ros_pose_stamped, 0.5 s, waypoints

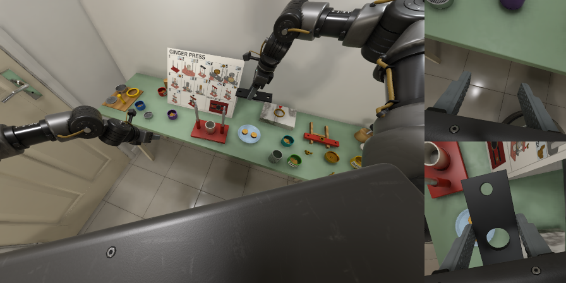R 603 -306 206, 9 18 -98, 88 -48 0, 55. L 557 195 76, 46 -26 -85, -50 -87 0, 65. Base. Camera 117 -15 649, 51 -11 -85, -21 -98 0
right_pose: {position: {x: 0.6032, y: -0.3062, z: 0.2057}, orientation: {x: -0.855, y: -0.508, z: -0.087, w: 0.054}}
right_gripper: {position: 0.0554}
left_pose: {position: {x: 0.5572, y: 0.1952, z: 0.0764}, orientation: {x: 0.929, y: -0.247, z: 0.266, w: 0.072}}
left_gripper: {position: 0.0650}
base: {forward: 0.0000, left: 0.0000, turn_left: 0.000}

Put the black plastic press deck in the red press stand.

right_pose: {position: {x: 0.6613, y: -0.1298, z: 0.2636}, orientation: {x: -0.847, y: -0.522, z: -0.087, w: 0.054}}
right_gripper: {position: 0.0440}
left_pose: {position: {x: 0.5571, y: 0.1953, z: 0.0765}, orientation: {x: 0.929, y: -0.247, z: 0.266, w: 0.072}}
base: {forward: 0.0001, left: 0.0000, turn_left: 0.000}
